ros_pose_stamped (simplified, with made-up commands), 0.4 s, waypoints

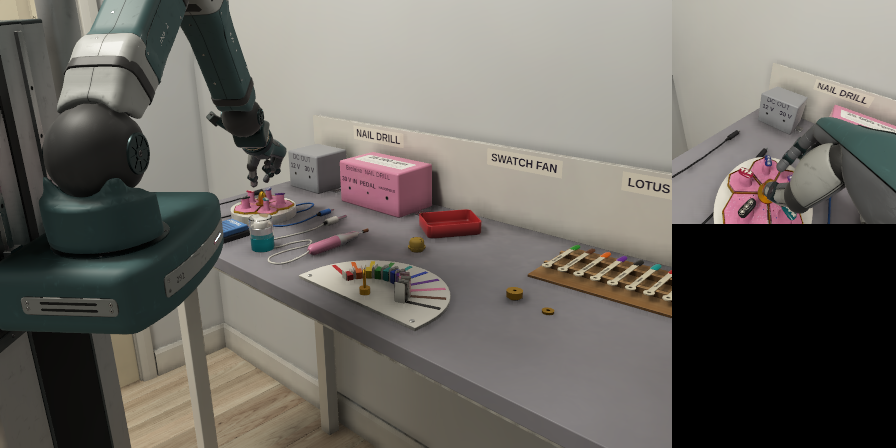R 68 645 888, -37 31 -88, 57 82 5, 9, tips 16 30 124, 15 64 125, 7 45 64. Base. Camera 458 -699 1273, -16 93 -34, 99 15 -5
pose: {position: {x: 0.0680, y: 0.6448, z: 0.8884}, orientation: {x: -0.282, y: -0.927, z: -0.096, w: 0.227}}
gripper: {position: 0.0091}
thumb: {thumb_x: 0.0162, thumb_y: 0.0303, thumb_z: 0.1239}
index: {index_x: 0.0153, index_y: 0.0639, index_z: 0.1251}
middle: {middle_x: 0.0066, middle_y: 0.0450, middle_z: 0.0645}
base: {forward: 0.0000, left: 0.0000, turn_left: 0.000}

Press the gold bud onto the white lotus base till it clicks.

pose: {position: {x: 0.0671, y: 0.5963, z: 0.9472}, orientation: {x: -0.282, y: -0.927, z: -0.095, w: 0.227}}
gripper: {position: 0.0111}
thumb: {thumb_x: 0.0152, thumb_y: 0.0283, thumb_z: 0.1239}
index: {index_x: 0.0145, index_y: 0.0642, index_z: 0.1251}
middle: {middle_x: 0.0067, middle_y: 0.0435, middle_z: 0.0709}
